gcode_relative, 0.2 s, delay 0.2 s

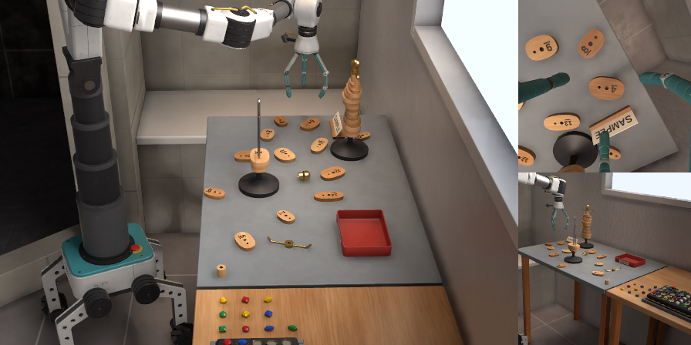R 706 -121 133, -1 0 -100, 99 10 -1, 107, tips 0 -60 199, 52 30 199, -51 30 200. Base. Camera -366 -2156 1285, 34 77 -54, 91 -41 0

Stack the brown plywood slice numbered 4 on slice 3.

G91 G1 X1.8 Y1.1 Z-13.3 A0.2 B0.4 C-13.1 S107.1
